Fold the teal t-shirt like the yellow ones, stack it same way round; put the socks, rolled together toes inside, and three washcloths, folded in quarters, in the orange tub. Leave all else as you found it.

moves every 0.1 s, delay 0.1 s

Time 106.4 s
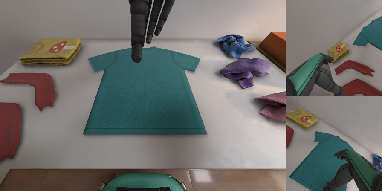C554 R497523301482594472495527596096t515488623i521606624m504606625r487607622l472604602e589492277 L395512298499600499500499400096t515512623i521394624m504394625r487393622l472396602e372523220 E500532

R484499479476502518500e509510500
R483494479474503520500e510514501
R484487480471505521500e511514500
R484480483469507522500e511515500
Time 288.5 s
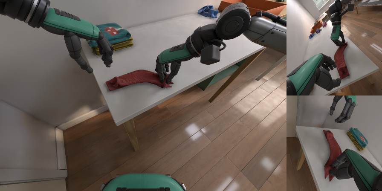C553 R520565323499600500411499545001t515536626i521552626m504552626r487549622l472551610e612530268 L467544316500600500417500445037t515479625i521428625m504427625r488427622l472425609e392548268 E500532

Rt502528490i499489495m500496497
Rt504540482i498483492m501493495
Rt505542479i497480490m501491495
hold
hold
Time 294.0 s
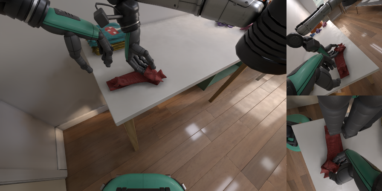C554 R505559330573562470443579523022t515528624i521565626m504566625r487566622l472568609e553512293 L467544316500600500417500445037t515479625i521428625m504427625r488427622l472425609e392548267 E500532

hold
R497497501501500502500 L498495499
R494494503501500503500 L497492498
R493492503502500504500 L496490497
R494491502502500505500 L496492497500500501500
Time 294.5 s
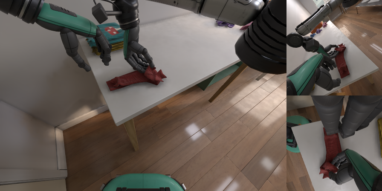C554 R504558331571564471441577524022t515528624i521565626m504565625r487566622l472568609e552512293 L466542316500600500417500445037t515479625i521428625m504427625r488427622l472425609e392547268 E500532

R498488501503500508500e513491498 L498494498
R501486500505500512500
R502486499506500514500
R503485499506500515500
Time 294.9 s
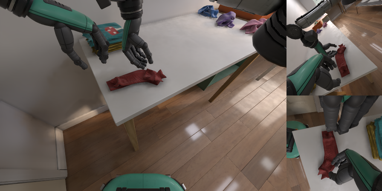C554 R502553331561575475431566529022t515528624i521565626m504565625r487566622l472568609e557509293 L465540315500600500417500445037t515479625i521428625m504427625r488427622l472425609e392546268 E500532

R503485498505500514500
R504486498505500513500
R503488498504500511500
R503490499503500509500
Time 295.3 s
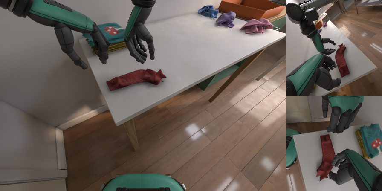C554 R503547331545588482419548533022t515528624i521565626m504565625r487566622l472568609e570509291 L465540315500600500417500445037t515479625i521428625m504427625r488427622l472425609e392546268 E500532

R502494499502500505500
hold
hold
hold
R504499498t500494500i500506500m500506500r500506500l500507500
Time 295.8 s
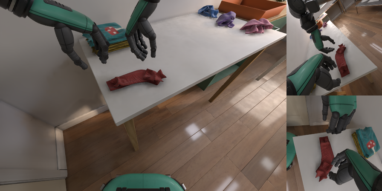C554 R503546331539591484416542534022t515528624i521565626m504565625r487566622l472568609e575509290 L465540315500600500417500445037t515479625i521428625m504427625r488427622l472425609e392546268 E500532

R509499496500500501500t500488500i500512500m500512500r500510500l500512500
R511500494t500487500i500513500m500513500r500513500l500512500
R512500494l500508500
R513500494
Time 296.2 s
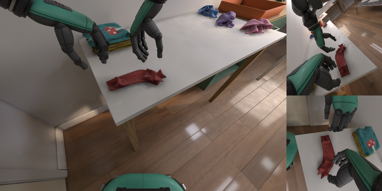C554 R506545329538591484416541534042t515518624i521576626m504576625r487575622l472578609e579510289 L465540315500600500417500445037t515479625i521428625m504427625r488427622l472425609e392546268 E500532

R513500494500500501500
R514500494
R514500493500500501500e515499493
R514500493500499501500
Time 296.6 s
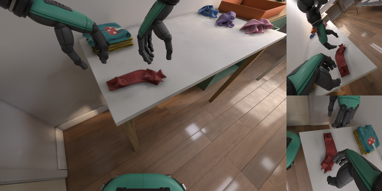C554 R513546327537592485415540535050t515514624i521579626m504579625r487580622l472582609e585511287 L465540315500600500417500445037t515479625i521428625m504427625r488427622l472425609e392546268 E500532

R514500493
R514501493500500501500
R514500494501500501500 L500500500
R514500494501499501500
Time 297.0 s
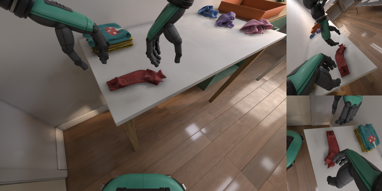C553 R519546324536592485414539534050t515514624i521579626m504579625r487580622l472582609e592511283 L465540316500600500417500445037t515479625i521428625m504427625r488427622l472425609e392546268 E500532

R514500494500499501500
R513501494500500501500
R512501494500500501500
R511501495500500501500
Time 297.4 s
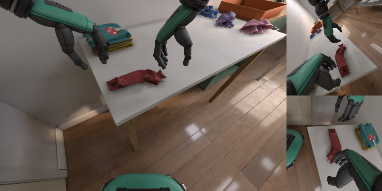C553 R525547321535593487414537534050t515514624i521579626m504579625r487580622l472582609e598513280 L465540316500600500417500445037t515479625i521428625m504427625r488427622l472425609e392546268 E500532

R509501495500499501500
R508501496500499501500
R508501496500499502500
R507502497
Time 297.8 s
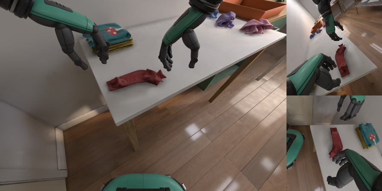C553 R529547319533593487413535533050t515514624i521579626m504579625r487580622l472582609e602515277 L465540316500600500417500445037t515479625i521428625m504427625r488427622l472425609e392546268 E500532

R505503498501500501500
R503507498501500502500
R503511498501500503500
R504515499e509506493
